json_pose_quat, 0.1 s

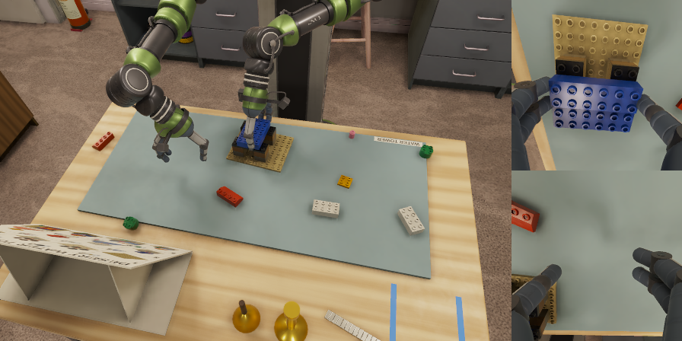R 538 -171 96, 0 0 -100, 12 -99 0, 78, tips 0 -48 145, 12 47 146, -12 47 146. L 411 -9 85, 0 0 -100, 99 -10 0, 89, tips 0 52 145, 12 -54 146, -12 -54 146. Base. Camera 1065 198 816, -57 -20 -80, -24 97 -6
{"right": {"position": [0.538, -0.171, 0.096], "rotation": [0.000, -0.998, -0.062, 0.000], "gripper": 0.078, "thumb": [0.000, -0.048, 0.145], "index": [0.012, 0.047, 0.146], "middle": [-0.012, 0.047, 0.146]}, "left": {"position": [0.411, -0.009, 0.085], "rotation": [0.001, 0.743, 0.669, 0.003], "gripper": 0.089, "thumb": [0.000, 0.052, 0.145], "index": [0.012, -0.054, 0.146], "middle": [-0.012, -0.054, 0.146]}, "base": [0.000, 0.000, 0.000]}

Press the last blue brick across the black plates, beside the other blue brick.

{"right": {"position": [0.539, -0.171, 0.096], "gripper": 0.079, "middle": [-0.012, 0.048, 0.146]}, "left": {"position": [0.410, -0.008, 0.077], "rotation": [0.001, 0.742, 0.670, 0.003], "gripper": 0.074, "thumb": [0.000, 0.013, 0.139], "index": [0.012, -0.021, 0.144], "middle": [-0.012, -0.021, 0.144]}}
